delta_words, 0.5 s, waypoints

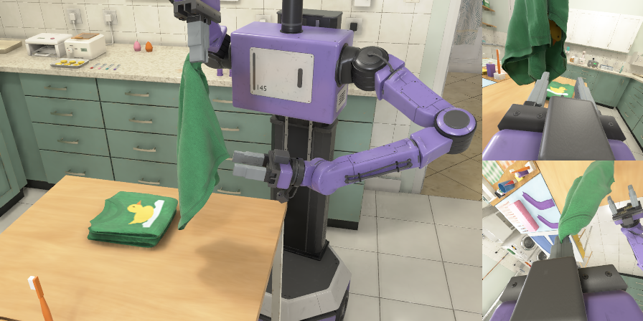R -85 245 841, 0 87 -49, 43 44 78, 3. L -16 525 917, -98 -21 -3, -3 0 100, 52. Base. Camera 1504, -1 49 87, 100 2 0

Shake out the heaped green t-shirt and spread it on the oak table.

R near 1 tipaway 0 close 3 L left 20 up 1 away 3 tipaway 3 ccw 1 tipleft 1
